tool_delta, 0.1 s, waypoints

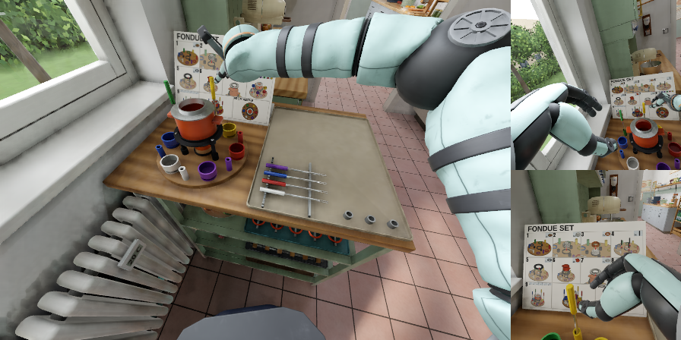R -95 206 528, -65 66 38, 45 -6 89, 12, tips 13 21 104, 13 57 105, 6 35 60. L -254 -61 171, 38 83 40, 42 23 -88, 45, tips 12 -10 104, 20 -67 105, 6 -68 105. Base. Head -6 36. Camera 425, 2 76 65, 100 -3 0

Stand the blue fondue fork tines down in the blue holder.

R467483479502473495499t500500500i500500500m499501501 L500500500499500501501t500500500i500500500 B500500500 E501503
